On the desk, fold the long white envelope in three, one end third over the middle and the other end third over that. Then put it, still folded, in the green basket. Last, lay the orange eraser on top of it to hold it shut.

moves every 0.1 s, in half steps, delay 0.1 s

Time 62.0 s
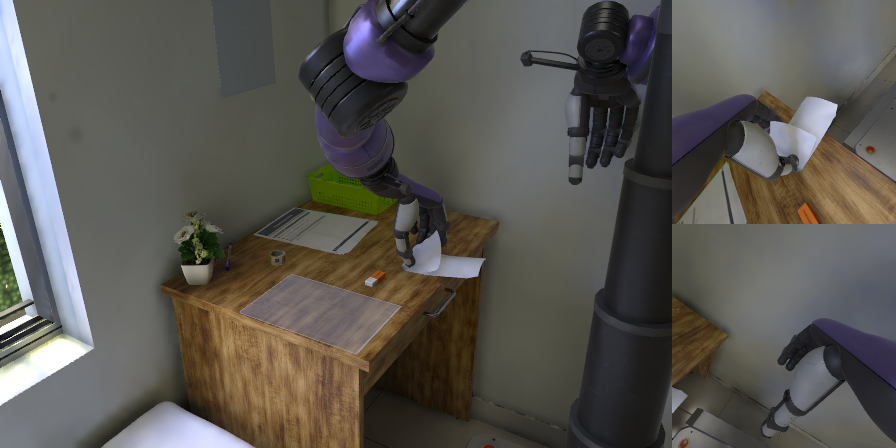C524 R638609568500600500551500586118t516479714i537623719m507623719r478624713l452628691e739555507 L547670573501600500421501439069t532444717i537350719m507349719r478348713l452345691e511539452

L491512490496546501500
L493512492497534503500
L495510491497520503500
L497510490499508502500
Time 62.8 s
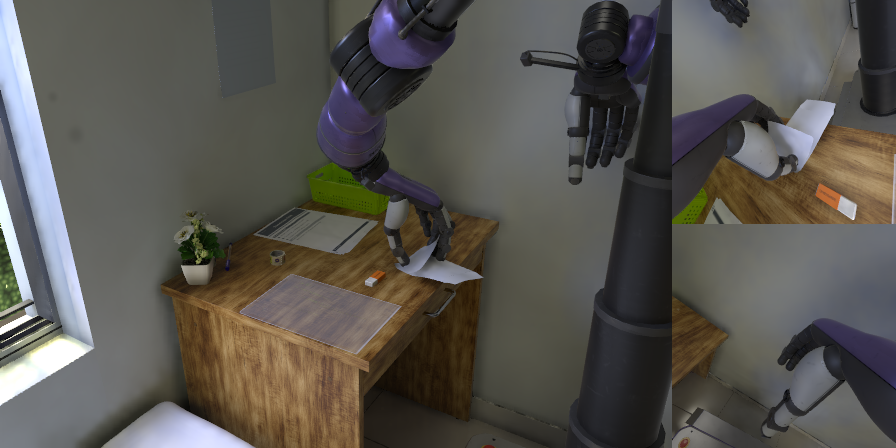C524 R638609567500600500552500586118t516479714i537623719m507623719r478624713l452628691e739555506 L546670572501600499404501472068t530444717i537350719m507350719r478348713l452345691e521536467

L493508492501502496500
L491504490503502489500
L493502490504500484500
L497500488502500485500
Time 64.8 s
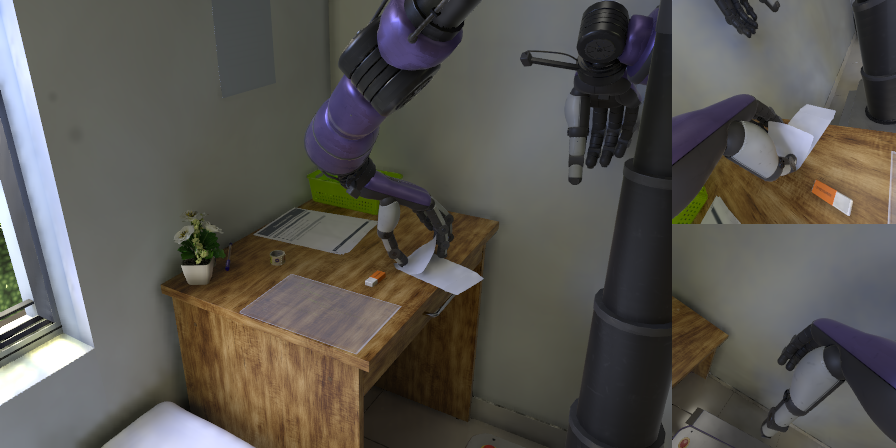C524 R638609568500600500552500586118t516479714i537623719m507623719r478624713l452628691e739555506 L544669571512599500405511472084t528441715i537339720m507323719r478323713l452327684e524536470

Lt500514501
Lt501513501i500497500
Lt500507502i500494500
Lt499501502i500494499
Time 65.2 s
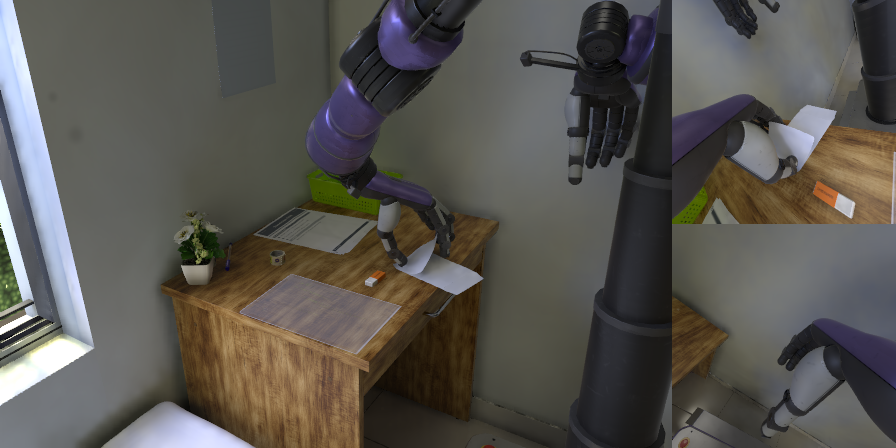C524 R638609568500600500551500586118t516479714i537623719m507623719r478624713l452628691e739555507 L545669572512599501405512473091t529447714i537336721m507323719r478323713l452327684e525537470

Li500495500
Li500494499
hold
Li500496499
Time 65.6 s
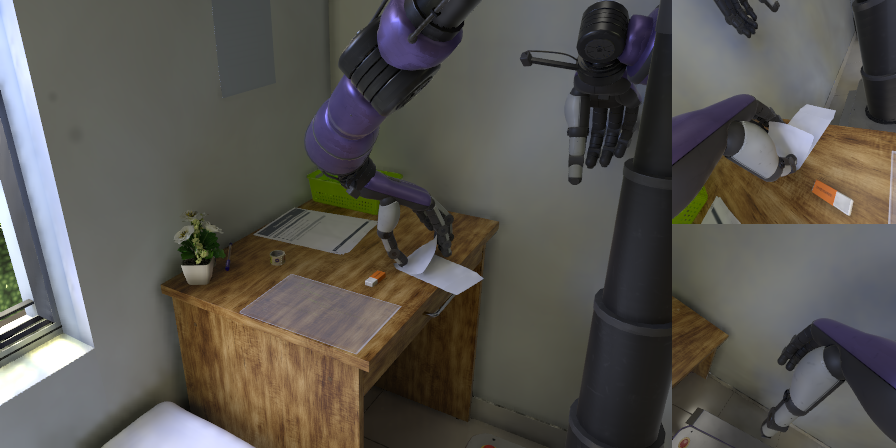C524 R638609568500600500552500586118t516479714i537623719m507623719r478624713l452628691e739555507 L544669571512599500405511472091t529442715i537327720m507323719r478323713l452327684e524536470

L509490495t500505502
L509480495t501506501
L512474499t500504501
L516470499t499502501e504484522
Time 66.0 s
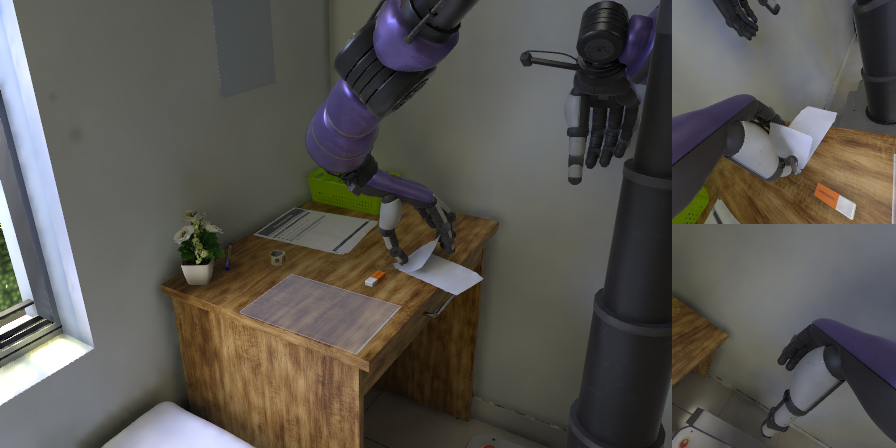C524 R638610568500600500551500586118t516479714i537623719m507623719r478624713l452628691e739555506 L545667571512599501405511472097t529447716i537324720m507323719r478322713l452327684e523537468

L522460504t499500501
L516454504
L511446501
L506444498
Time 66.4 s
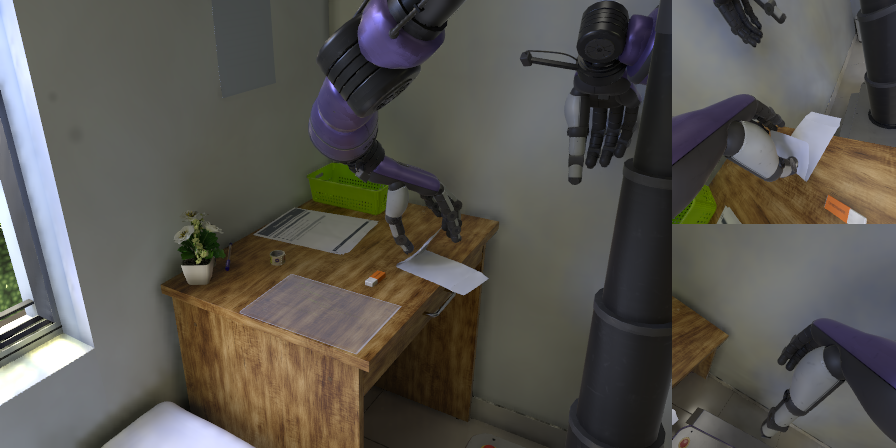C524 R638610568500600500551500586118t516479714i537623719m507623719r478624713l452628691e739555507 L549659573511599501404511472098t528448717i537324720m507323719r478322713l452327684e516535464

L502446499
L501458498
L501474498
hold
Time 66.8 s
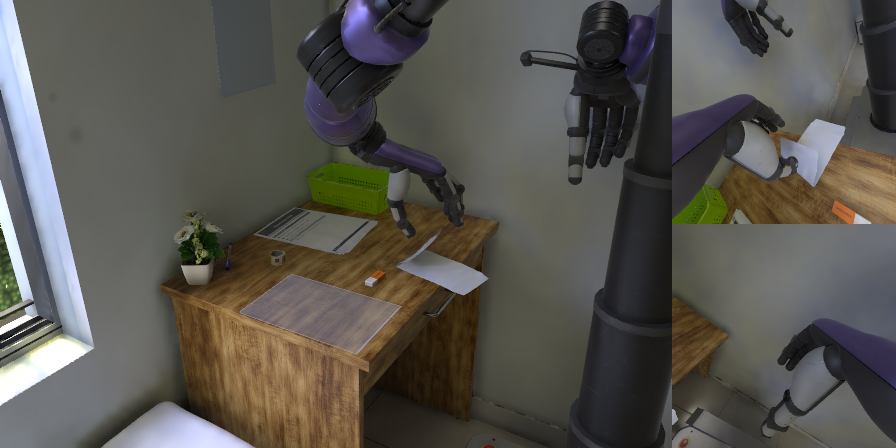C524 R638609568500600500552500586118t516479714i537623719m507623719r478624713l452628691e739555506 L549649573511599502405511473097t528448717i537324720m507323719r478322713l452327684e510533459

hold
hold
hold
L501498498
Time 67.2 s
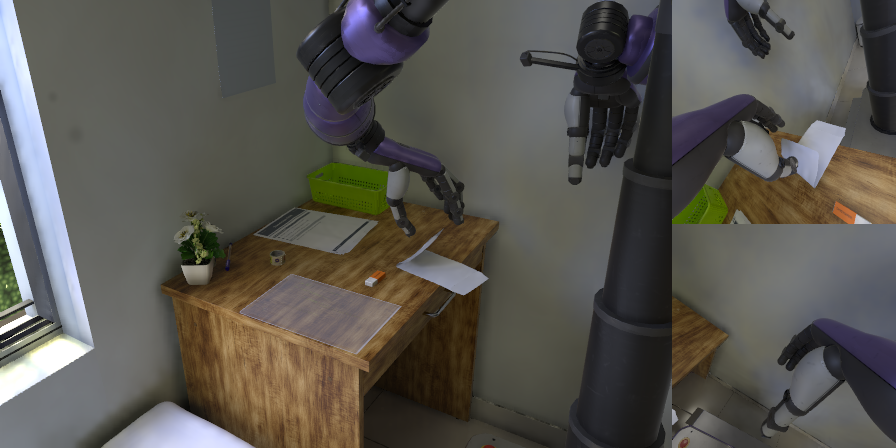C524 R638609568500600500551500586118t516479714i537623719m507623719r478624713l452628691e739555506 L549649573513599501405512473097t528448717i537324720m507323719r478322713l452327684e510533459

hold
hold
L501488498501496502500t498512501i500505500m500505500r500505500l500506503e503490516
L501480498501492502500i500512500m500512500r500511500l500511505e493490506
L502480499498482501500i500511500m500512500r500512500l500511505
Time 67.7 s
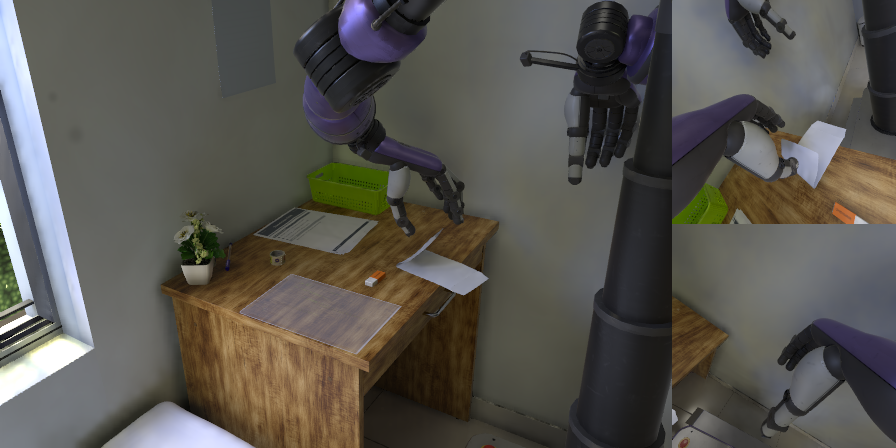C524 R638610568500600500552500586118t516479714i537623719m507623719r478624713l452628691e739555507 L549648573512599501405511471100t527453718i537328720m507326719r478325713l452331686e509532459

L505490496498474499500t499505500i500510500m500512500r500512500l500510504
L505496496498470499500t500504500i500511500m500512500r500512500l500510502
L505496496498468501500t500504500i500511500m500512500r500512500l500511501
L504496499498468501500t500501500i500510500m500512500r500512500l500512500
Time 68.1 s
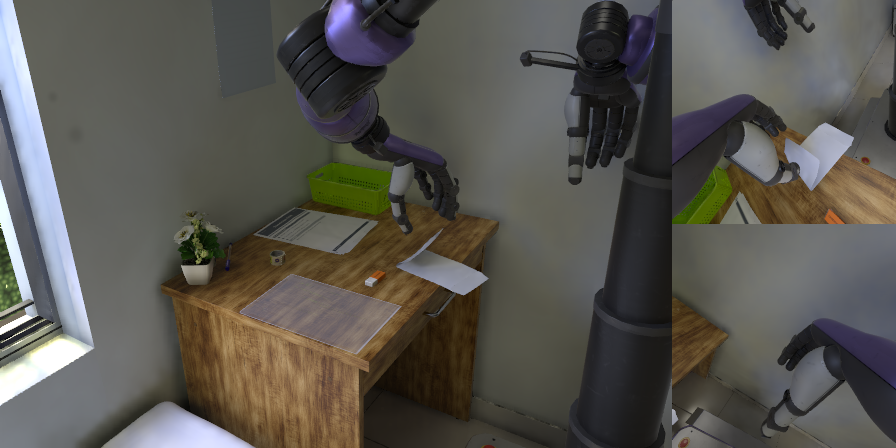C524 R638610568500600500551500586118t516479714i537623719m507623719r478624713l452628691e739555506 L550646573511599501413509452092t526462718i537343720m507343719r478342713l452346691e503532451

L504496499500468500500t500497500i500511500m500512500r500512500l500512500e489504476
L506496498499468498500t500507500i500511500m500512500r500512500l500512500
L505496496499468498500i500511500m500512500r500512500l500512500
L505496496498470501500i500512500m500512500r500512500l500512500
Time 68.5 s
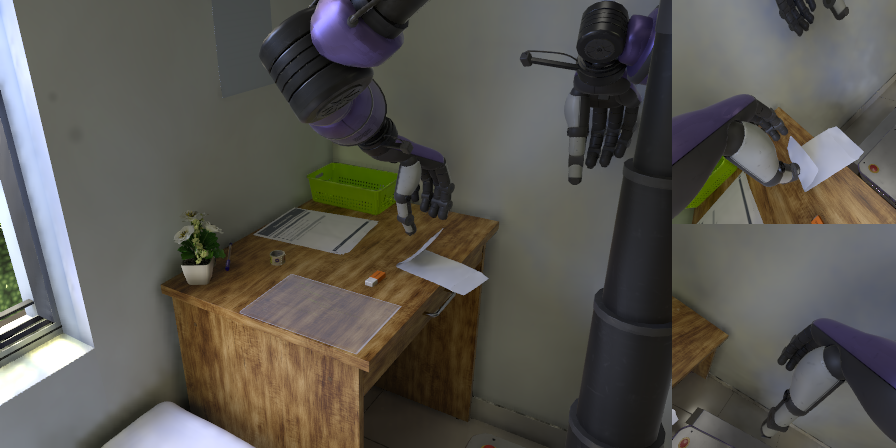C524 R638610568500600500551500586118t516479714i537623719m507623719r478624713l452628691e739555506 L551646573510600501428508431081t526465718i537357720m507358719r478357713l452362691e498532443

L506496498498470501500t500503500i500512500m500512500r500512500l500505500
L506496498498470501500t500502500i500512500m500512500r500512500l500505500
L507498496498470501500t500497499i500502499m500501499r500505500l500499500
L510496497500470500500t501483498i500506499m500502499r500503500l500501500
